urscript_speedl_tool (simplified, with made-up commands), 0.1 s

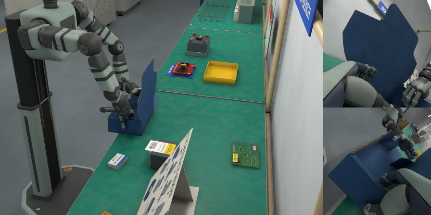R -155 902 1499, 1 100 -2, 23 2 97, 29, tips 13 19 104, 18 60 105, 4 62 104, -11 60 102. L -117 857 1701, -26 5 -97, -91 31 26, 81, tips 13 5 103, 18 -89 104, 3 -90 105, -10 -90 102. Base. Camera 940, 1 47 88, 100 -2 0

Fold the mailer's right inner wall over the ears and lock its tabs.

right: speedl(in_tool([0.000, 0.000, 0.000, 0.00, 0.00, 0.00]), a=5)
right: rq_move(224)
right: set_thumb([0.010, 0.014, -0.011])
right: set_index([0.001, -0.009, -0.001])
right: set_middle([0.000, 0.000, 0.000])
right: set_ring([0.000, 0.000, 0.000])
left: speedl(in_tool([0.000, 0.000, 0.000, 0.00, 0.00, 0.00]), a=5)
left: rq_move(0)
left: set_thumb([-0.028, -0.009, 0.001])
left: set_index([0.000, 0.000, 0.000])
left: set_middle([0.000, 0.000, 0.000])
left: set_ring([0.000, 0.000, 0.000])
set_base([0.000, 0.000, 0.00])
